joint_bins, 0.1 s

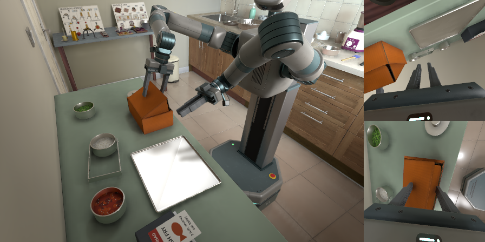R joints 115 38 -107 113 -91 78 -10, 623 -175 978, 32 -3 -95, -94 7 -32, 78. L joints 122 12 -131 139 -151 91 124, 610 62 1001, 94 -5 -35, 14 96 23, 22. Torso joints 608. Base. Camera 990 654 1477, -44 -67 -60, -84 55 0

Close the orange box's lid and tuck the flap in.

128 127 129 123 135 131 123 176 127 142 127 125 122 120 102 49 128 128 128 128
